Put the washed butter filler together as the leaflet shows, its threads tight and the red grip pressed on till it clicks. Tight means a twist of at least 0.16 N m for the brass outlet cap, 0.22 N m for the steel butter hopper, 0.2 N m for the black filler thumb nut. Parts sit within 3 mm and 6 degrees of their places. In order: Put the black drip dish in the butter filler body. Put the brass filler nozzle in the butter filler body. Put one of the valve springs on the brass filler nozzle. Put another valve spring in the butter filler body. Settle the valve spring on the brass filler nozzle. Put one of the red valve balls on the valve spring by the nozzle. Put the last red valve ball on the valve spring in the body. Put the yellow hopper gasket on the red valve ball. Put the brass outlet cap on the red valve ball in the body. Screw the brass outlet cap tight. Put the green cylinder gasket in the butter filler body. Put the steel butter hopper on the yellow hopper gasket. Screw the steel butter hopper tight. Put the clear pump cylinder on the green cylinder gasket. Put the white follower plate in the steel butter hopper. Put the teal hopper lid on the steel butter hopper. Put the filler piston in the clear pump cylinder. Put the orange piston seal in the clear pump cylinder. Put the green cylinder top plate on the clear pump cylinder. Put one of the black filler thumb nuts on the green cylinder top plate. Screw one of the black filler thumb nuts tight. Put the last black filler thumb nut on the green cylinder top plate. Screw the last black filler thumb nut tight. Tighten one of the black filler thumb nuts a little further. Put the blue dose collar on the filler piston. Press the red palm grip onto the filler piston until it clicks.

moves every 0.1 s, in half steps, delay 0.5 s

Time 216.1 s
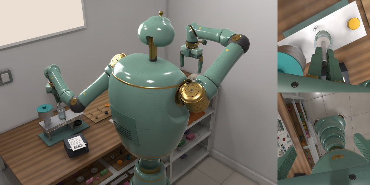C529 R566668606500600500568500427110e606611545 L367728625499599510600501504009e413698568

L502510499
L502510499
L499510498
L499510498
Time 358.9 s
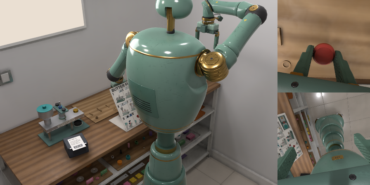C529 R589641626500600500569500427110e627585564 L448765709493599509583501555038e449687633

L421440420498496501500
L421442420498496501500e474462426
L422440422500494500500e492478430
L421440420e509496436
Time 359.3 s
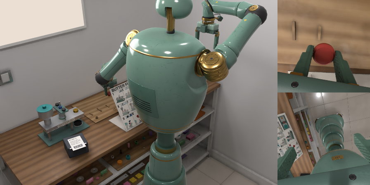C529 R589641626500600500569500427110e627585564 L434754694493599509582501557038e440683619

L420442418498496501500e516504446
L419448416498496501500e517504455
L419452416498496501500e509496461
L416458415499494498500e508496468
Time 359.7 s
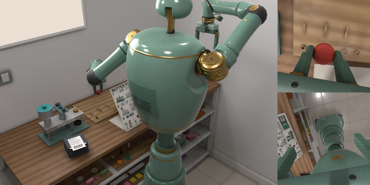C529 R589641626500600500569500427110e627585564 L415739675492599508580501560038e432674598

L414466412499494498500e502490474
L413476410498496501500e505498484
L414486412499496503500e502498492
L423494419e495490496
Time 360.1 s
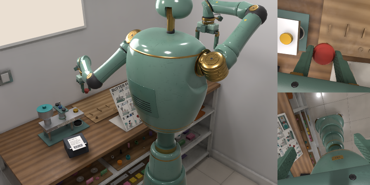C529 R589641626500600500569500427110e627585564 L399727658492599508578501563038e435674588

L434496431498496501500e489484497
L446496445498496501500
L465500464
L484510483
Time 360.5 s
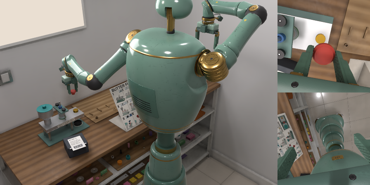C529 R589641626500600500569500427110e627585564 L381720639492599507576501565038e436673584

L495516496
hold
hold
hold
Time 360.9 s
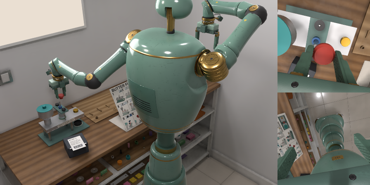C529 R589641626500600500569500427110e627585564 L369719627493599507574501567038e434670584

L502500499
L503504501
L503508501
L501510502
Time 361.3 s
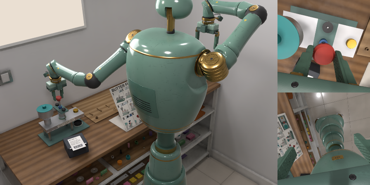C529 R589641626500600500569500427110e627585564 L367721625492599506574502567038e433670584

L500510500
L500510500
L499510498
L500510500
L500508500
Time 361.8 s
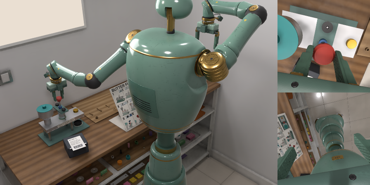C529 R589641626500600500569500427110e627585564 L367722625492599506574502567038e434670584

L500506500
L502504499
hold
hold
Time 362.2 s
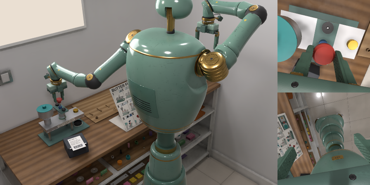C529 R589641626500600500569500427110e627585564 L367725625492599506574502567038e434671585

hold
L499508498
L499510498
L502514499
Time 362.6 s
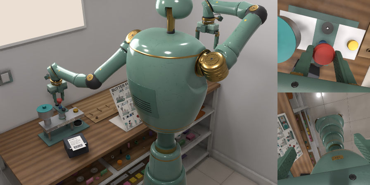C529 R589641626500600500569500427110e627585564 L367725625492599507574502567038e434672585

L500518500
L500522500
L502524499
hold
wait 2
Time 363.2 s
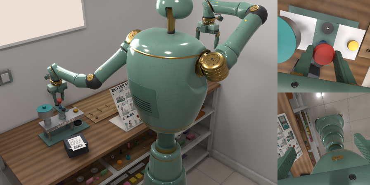C529 R589641626500600500569500427110e627585564 L367726625491599507574502567038e434672585

L496502502500500500500
hold
hold
hold
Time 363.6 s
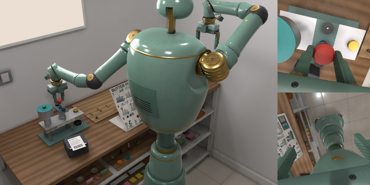C529 R589641626500600500569500427110e627585564 L367726625491599507574502567038e434672585

L500500500500500500500
hold
hold
hold
hold
